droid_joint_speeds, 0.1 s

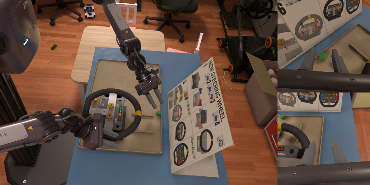R joints 103 87 -138 132 -7 -37 -88, 476 -269 134, 75 11 -65, 14 -99 0, 34. L joints 80 24 -113 78 -11 -10 -86, 647 -34 76, 54 -55 -64, -71 -70 0, 35. Torso joints 802. Base. Camera 520 -713 919, 3 66 -75, 100 4 8

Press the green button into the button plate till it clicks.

[0.00, 0.00, 0.00, 0.00, 0.00, 0.00, 0.00, 0.69, -0.15, -0.14, -0.03, -0.28, 0.11, 0.08, -0.06, 0.68, 0.000, 0.000, 0.000, 0.00]
